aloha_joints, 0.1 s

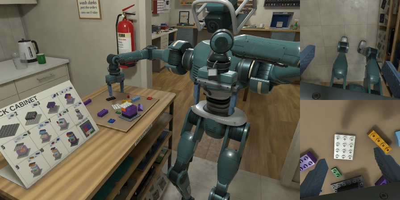R joints 104 119 -103 113 -96 92 89, 217 -559 105, 0 1 -100, -100 9 0, 77. L joints 118 40 -93 108 -64 98 -110, 393 140 303, 0 0 -100, 0 -100 0, 110. Torso joints 427. Base. Camera 989 372 613, -69 -58 -43, -64 77 -1
[2.065, 0.690, -1.617, 1.882, -1.124, 1.706, -1.927, 1.00, 1.819, 2.080, -1.801, 1.964, -1.680, 1.609, 1.552, 0.70, 0.427, 0.000, 0.000, 0.000]

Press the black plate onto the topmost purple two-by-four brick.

[2.064, 0.691, -1.618, 1.883, -1.125, 1.706, -1.927, 1.00, 1.796, 2.098, -1.821, 1.809, -1.698, 1.541, 1.418, 0.70, 0.428, 0.000, 0.000, 0.000]
